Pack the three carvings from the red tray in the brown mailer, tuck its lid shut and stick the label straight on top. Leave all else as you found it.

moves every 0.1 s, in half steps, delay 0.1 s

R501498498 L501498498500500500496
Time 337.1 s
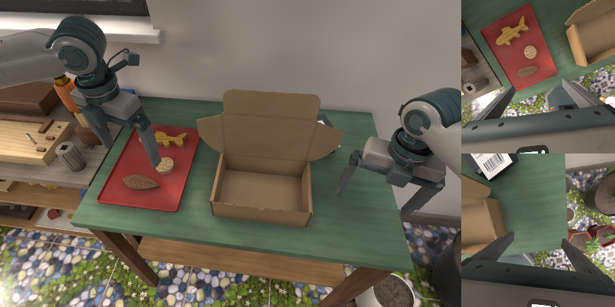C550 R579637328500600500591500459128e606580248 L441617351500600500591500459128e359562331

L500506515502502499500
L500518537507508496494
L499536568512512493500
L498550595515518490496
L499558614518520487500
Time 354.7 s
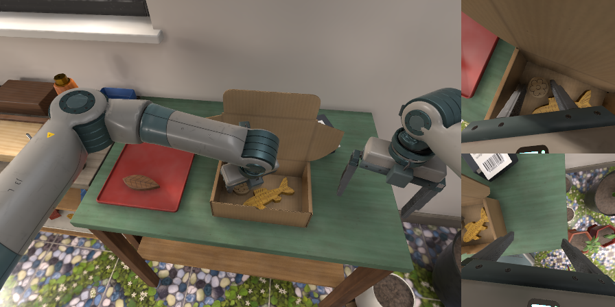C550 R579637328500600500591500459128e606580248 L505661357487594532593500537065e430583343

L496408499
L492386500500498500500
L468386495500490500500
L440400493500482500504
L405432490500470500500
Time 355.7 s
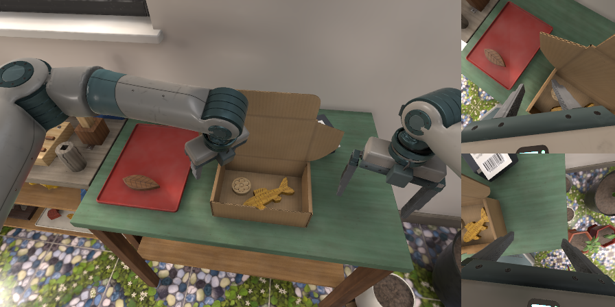C550 R579637328500600500591500459128e606580248 L483637354480594528580500559073e411568344

L356500480499452502500e389484489
L358500480500452500504e390490485
L360504487498452499500e391488480
L364510497498452499500e393482474
L373520516498452501500
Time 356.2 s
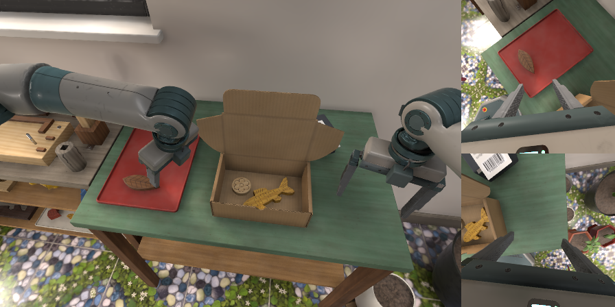C550 R579637328500600500591500459128e606580248 L455637351472594521558499582077e389564341

L384530534499454502500
L404536544499460502500
L425534543500468500500
L452522530500478500500
hold
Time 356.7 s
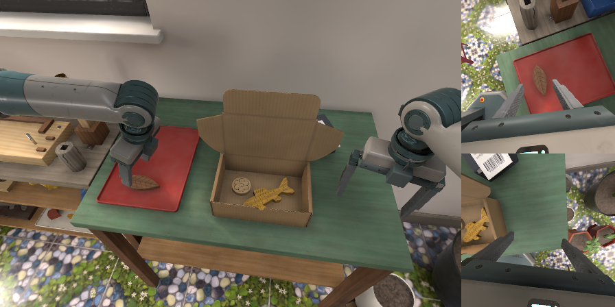C550 R579637328500600500591500459128e606580248 L433642357468594511531500595077e372566337

L491502504
hold
hold
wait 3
L503498497
hold
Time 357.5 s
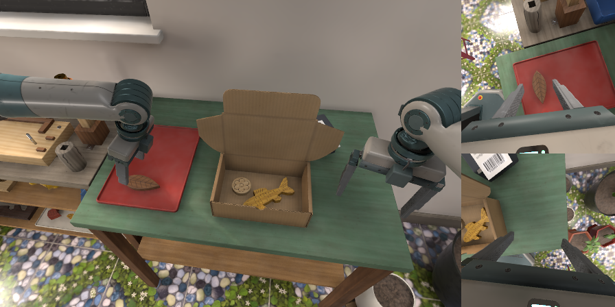C550 R579637328500600500591500459128e606580248 L430644359467594509526500596077e370567337

hold
L501498498
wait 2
L500524500500500500496
L498548499500500500493
L498570501e514530510
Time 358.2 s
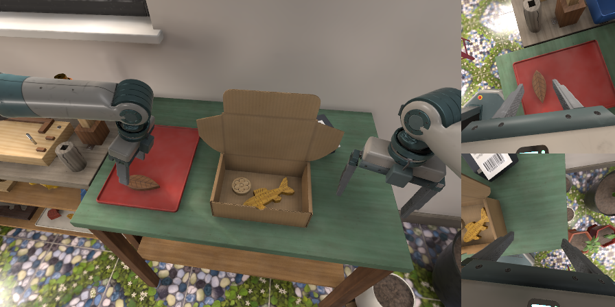C550 R579637328500600500591500459128e606580248 L430645359467594509526500596073e370568337

L498576501e514532510
L498570499e510534509
L499558498e508534509
L501538498e505524505
Le505512504
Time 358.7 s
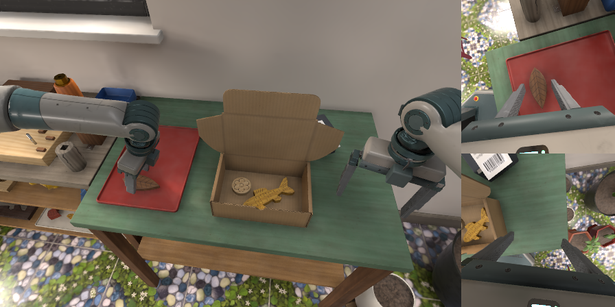C550 R579637328500600500591500459128e606580248 L430658359467594509526500596070e371574338

hold
L501500498500500500463
hold
hold
hold
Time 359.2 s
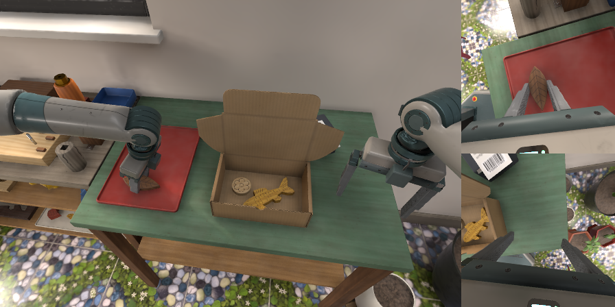C550 R579637328500600500591500459128e606580248 L430661359467594509526500596047e372575339

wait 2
L499470498
L505442497502502501500
L526420495502504501500
L555414491500508500500
L587422487500512500500
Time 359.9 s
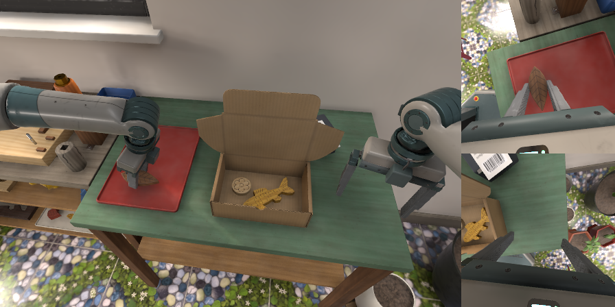C550 R579637328500600500591500459128e606580248 L432653359467594510528500596047e372572338

L611432484499516502500e605456519
L624444479500518500500
L631450479500518500500
L635458480500518500500
L637466479500518500500
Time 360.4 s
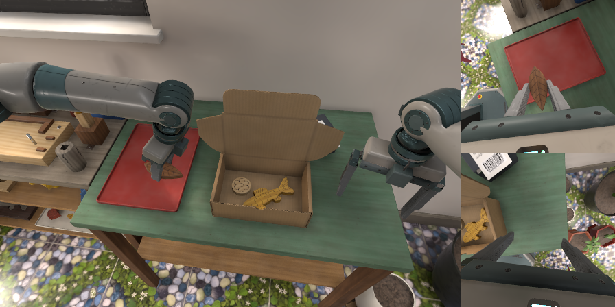C550 R579637328500600500591500459128e606580248 L454641356468594513538500593047e390564341

L639476479500518500500e634486503
L640484477501518498500e634488496
L639490479501518498500
L639496479501518498500
L639498479501518498500
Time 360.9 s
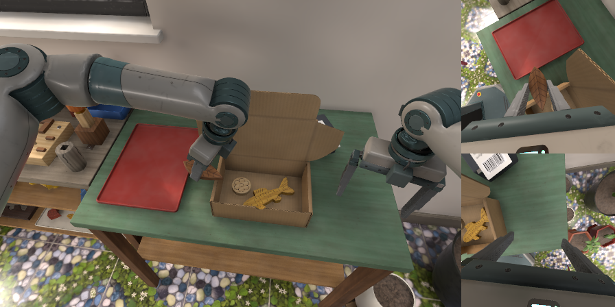C550 R579637328500600500591500459128e606580248 L482637353469594516549501587047e416561342

L639500479502518499500
L639502479502518499500
L632512481502518499500
L606540484501516498500e602532471
L574568490
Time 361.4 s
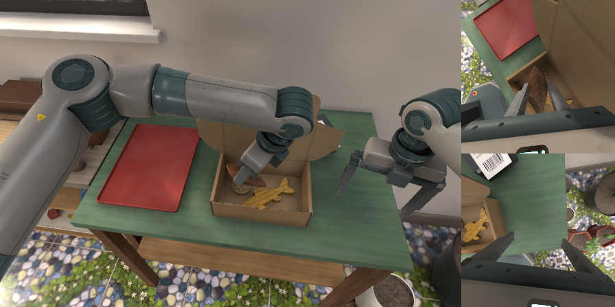C550 R580637328500600500591500459128e606580248 L509638349471594520559501581047e442563337

L539586494
L515590498
L502578499
L498560499
L499536498
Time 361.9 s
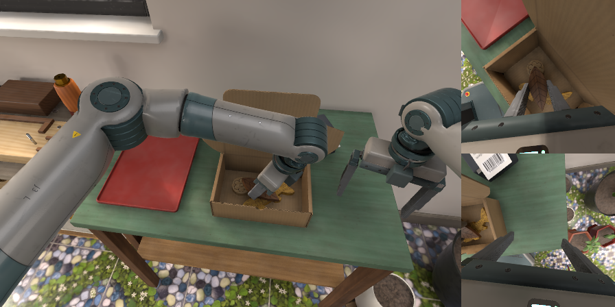C550 R579637328500600500591500459128e606580248 L517654348473594521561500579047e451572335

hold
hold
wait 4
L496498499
L494498500
hold
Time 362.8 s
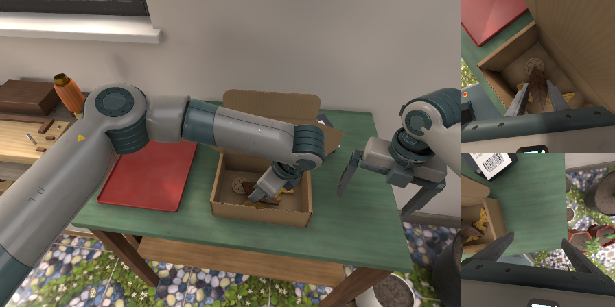C550 R580637328500600500591500459128e606580248 L517657348473594521561500579047e451575335

hold
hold
hold
L498498499500500500512
hold
hold
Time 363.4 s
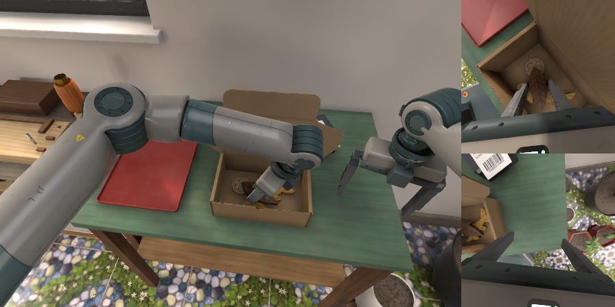C550 R580637328500600500591500459128e606580248 L516657348473594521561500579059e451575335

hold
L497484497
L497456497
R490488506502498499478 L496422499500502500500e495454495
R475470516502496499500 L492392500501504498500e487436494
R454446531505492497464 L475384501499510498489e462432502
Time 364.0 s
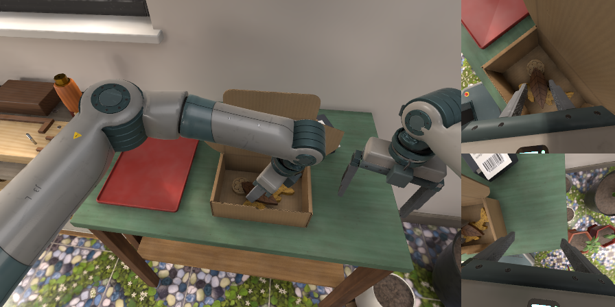C550 R579637328500600500591500459108e606580248 L516652348473594521561500579059e451573335

R437424545507490498500 L443398503495522495500e420440517
R425412553509488496464 L415422505490532491479e384456529
R420404556509488496500 L396444506489540488500e357472534
R417402558511486497475 L390458506487544486489e343486532
R417402558511486497500 L386464505487546486500e339494525
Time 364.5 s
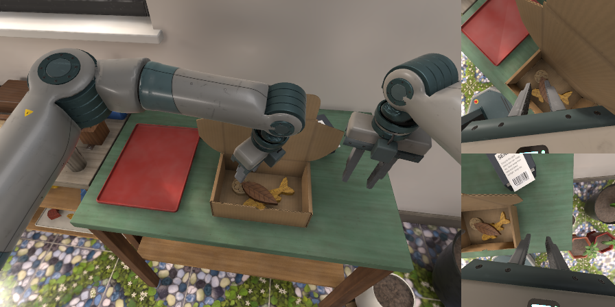C550 R568624337501600505594500465040e599573256 L506634349480596521573500569036e434561339

R419402558511486497490 L387466503487546486489
R419402558511486497500 L387468503487546488500
R419402560511486497495 L390468506487546488493
R417402559511486497500 L396468514487546488500
R417402559509486496500 L409468526487548488495
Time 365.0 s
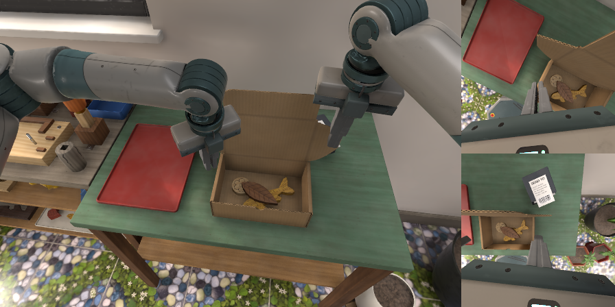C550 R553604349502599512597501474000e586562267 L484628350496598517591496542005e402560342

R417402558509486496500 L424468541489548488500
R419408560511486497500 L441468560489546487500
R417420564511488499500e390450544 L459468578489546487500
R424446564509490498500e392462542 L472468592489546487500e474518497
R433478560 L482470599489546488500e498512501
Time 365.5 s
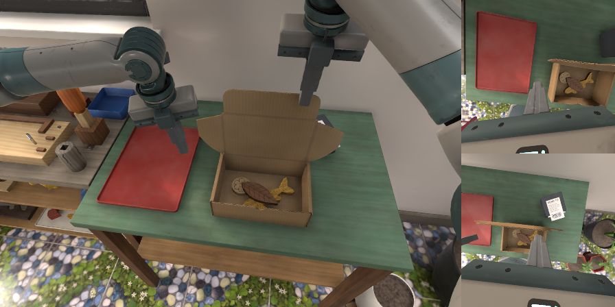C550 R536586361503598518599500483000e567551276 L469622359509599508599490512000e380565339

R454502545 L499476593491540489500
R474508526 L519488574494530492500
L528498547497520495500
L524500524
hold
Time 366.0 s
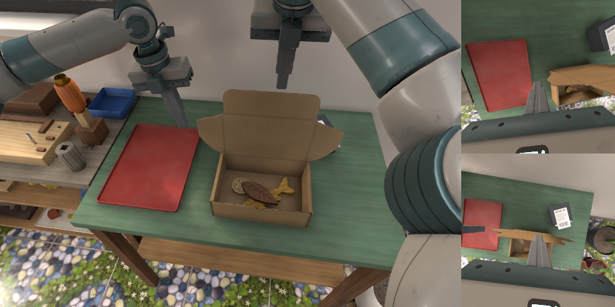C550 R527584370503598520599500486000e554549282 L469618376517599497598483488000e383567341

hold
hold
hold
hold
hold
hold
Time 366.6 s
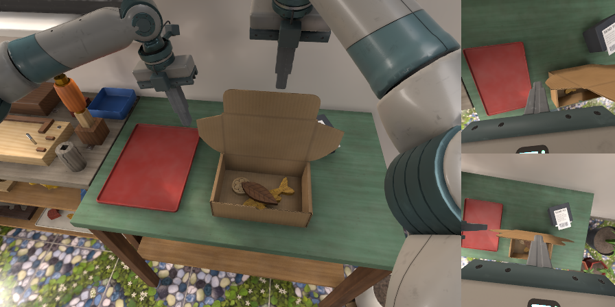C550 R527584370503598520599500486000e554549282 L471618378517598498598483486000e385567341

R502496494 L503496497
L505496497
hold
L503498497
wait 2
R500508492496500501500
R499516487491500502500
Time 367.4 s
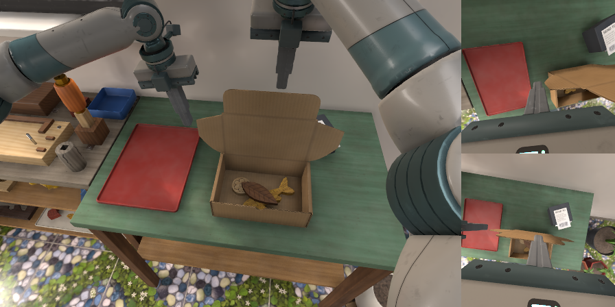C550 R527584370503598520599500486000e554549282 L471618378517598498598483486000e385567341

R499522481489500501500
R499520475
R497514466
R496510457
R495508451
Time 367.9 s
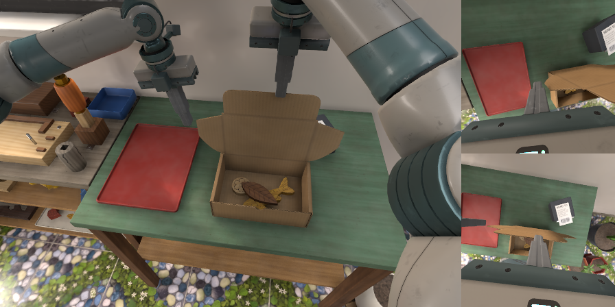C550 R526588366503599516599499486000e555550282 L471618378517598498598483486000e385567341

R494510446
R495512445
R494516442500500500500
R494526440504500501500e557514475
R494538442506500500500
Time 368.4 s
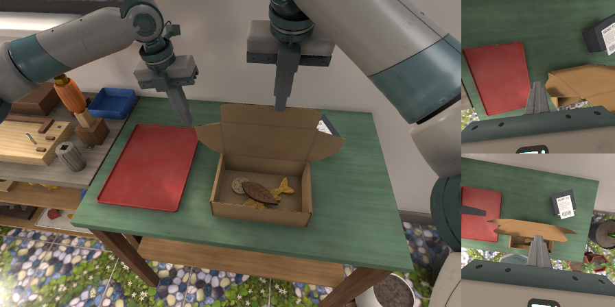C550 R525589356503599517599499486000e565552278 L471618378517598498597483486000e385567341

R494552448508500500500
R497568460509500498500
R498582477508500500500
R501588490506500500500
R502582499506500500500
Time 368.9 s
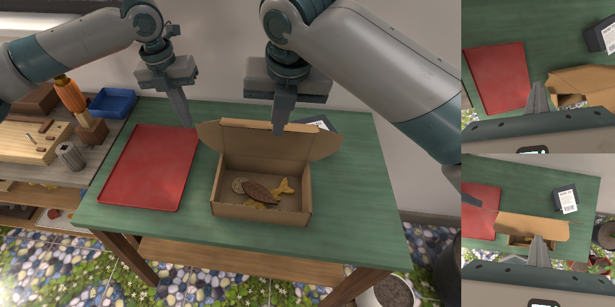C550 R524600348503597524599500486000e578558272 L471619378517598498598483486000e385568341

R503576505
R503572511
R504560516
R503522505
R502474492
